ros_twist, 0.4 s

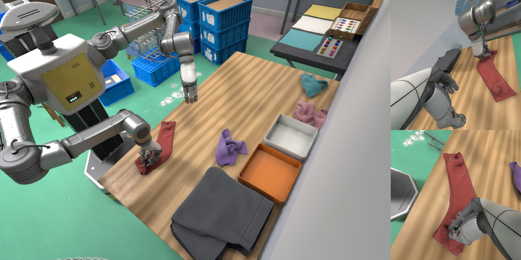R 583 -55 827, -16 -55 -82, 23 79 -57, 0, tips 17 41 135, 26 54 136, 6 55 135, -11 51 131. L 590 278 972, 0 0 -100, -71 70 0, 59, tips 12 -13 134, 25 -88 135, 6 -89 135, -12 -89 131. Base. Camera 1083 -253 1601, -42 47 -78, 80 60 -7

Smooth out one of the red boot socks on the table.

right_twist: {linear: {x: 0.000, y: 0.000, z: 0.000}, angular: {x: 0.00, y: 0.00, z: 0.00}}
right_gripper: {position: 0.006}
right_thumb: {thumb_x: -0.004, thumb_y: -0.041, thumb_z: 0.011}
right_index: {index_x: 0.005, index_y: 0.052, index_z: 0.009}
right_middle: {middle_x: 0.002, middle_y: 0.020, middle_z: 0.004}
right_ring: {ring_x: 0.000, ring_y: 0.019, ring_z: 0.000}
left_twist: {linear: {x: 0.000, y: 0.000, z: 0.000}, angular: {x: 0.00, y: 0.00, z: 0.00}}
left_gripper: {position: 0.059}
left_thumb: {thumb_x: 0.000, thumb_y: 0.000, thumb_z: 0.000}
left_index: {index_x: 0.000, index_y: 0.000, index_z: 0.000}
left_middle: {middle_x: 0.000, middle_y: 0.000, middle_z: 0.000}
left_ring: {ring_x: 0.000, ring_y: 0.000, ring_z: 0.000}
cmd_vel: {linear: {x: 0.000, y: 0.000}, angular: {z: 0.000}}
